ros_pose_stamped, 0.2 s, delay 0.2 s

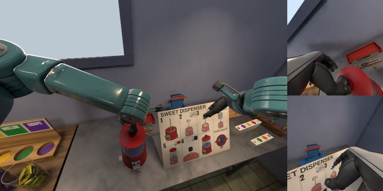R 449 -271 313, 29 29 -91, 70 -72 0, 29, tips 16 17 124, 15 78 126, 7 44 74. L 431 69 242, 0 -1 -100, -81 -59 0, 61, tips 25 -4 124, 21 -79 125, 4 -79 125. Base. Camera 156 0 599, 82 0 -58, 0 -100 0
right_pose: {position: {x: 0.4490, y: -0.2709, z: 0.3126}, orientation: {x: -0.906, y: -0.368, z: -0.194, w: 0.080}}
right_gripper: {position: 0.0289}
right_thumb: {thumb_x: 0.0156, thumb_y: 0.0166, thumb_z: 0.1243}
right_index: {index_x: 0.0154, index_y: 0.0776, index_z: 0.1255}
right_middle: {middle_x: 0.0066, middle_y: 0.0436, middle_z: 0.0736}
left_pose: {position: {x: 0.4313, y: 0.0690, z: 0.2417}, orientation: {x: 0.892, y: -0.451, z: 0.002, w: 0.003}}
left_gripper: {position: 0.0606}
left_thumb: {thumb_x: 0.0245, thumb_y: -0.0037, thumb_z: 0.1240}
left_index: {index_x: 0.0209, index_y: -0.0795, index_z: 0.1254}
left_middle: {middle_x: 0.0040, middle_y: -0.0791, middle_z: 0.1249}
base: {forward: 0.0000, left: 0.0000, turn_left: 0.000}

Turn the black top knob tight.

right_pose: {position: {x: 0.4492, y: -0.2705, z: 0.3125}, orientation: {x: -0.906, y: -0.368, z: -0.194, w: 0.080}}
right_gripper: {position: 0.0293}
right_thumb: {thumb_x: 0.0155, thumb_y: 0.0168, thumb_z: 0.1243}
right_middle: {middle_x: 0.0066, middle_y: 0.0436, middle_z: 0.0737}
left_pose: {position: {x: 0.4448, y: 0.0831, z: 0.2405}, orientation: {x: 0.892, y: -0.453, z: 0.000, w: 0.001}}
left_gripper: {position: 0.0508}
left_thumb: {thumb_x: 0.0087, thumb_y: -0.0144, thumb_z: 0.1240}
left_index: {index_x: 0.0217, index_y: -0.0793, index_z: 0.1257}
left_middle: {middle_x: 0.0040, middle_y: -0.0792, middle_z: 0.1248}
base: {forward: 0.0001, left: 0.0001, turn_left: 0.000}
